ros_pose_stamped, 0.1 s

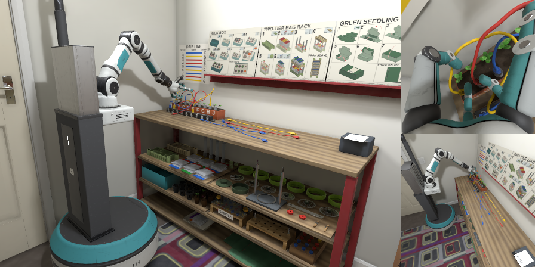R 809 189 924, 83 -10 -55, -54 6 -84, 46, tips 0 -31 133, 112 -37 129, 18 25 133, -18 25 133, -112 -36 130. Base. Camera -622 -1312 1173, 71 65 -27, 68 -74 2
pose: {position: {x: 0.8094, y: 0.1885, z: 0.9239}, orientation: {x: -0.586, y: 0.655, z: -0.357, w: 0.316}}
gripper: {position: 0.0459}
thumb: {thumb_x: 0.0000, thumb_y: -0.0308, thumb_z: 0.1326}
index: {index_x: 0.1122, index_y: -0.0365, index_z: 0.1293}
middle: {middle_x: 0.0181, middle_y: 0.0252, middle_z: 0.1328}
ring: {ring_x: -0.0183, ring_y: 0.0252, ring_z: 0.1326}
little: {little_x: -0.1117, little_y: -0.0364, little_z: 0.1303}
base: {forward: 0.0000, left: 0.0000, turn_left: 0.000}

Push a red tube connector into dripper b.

pose: {position: {x: 0.8093, y: 0.1887, z: 0.9243}, orientation: {x: -0.586, y: 0.655, z: -0.357, w: 0.316}}
gripper: {position: 0.0467}
thumb: {thumb_x: 0.0000, thumb_y: -0.0311, thumb_z: 0.1327}
index: {index_x: 0.1126, index_y: -0.0368, index_z: 0.1288}
middle: {middle_x: 0.0182, middle_y: 0.0251, middle_z: 0.1329}
ring: {ring_x: -0.0180, ring_y: 0.0250, ring_z: 0.1327}
little: {little_x: -0.1128, little_y: -0.0368, little_z: 0.1296}
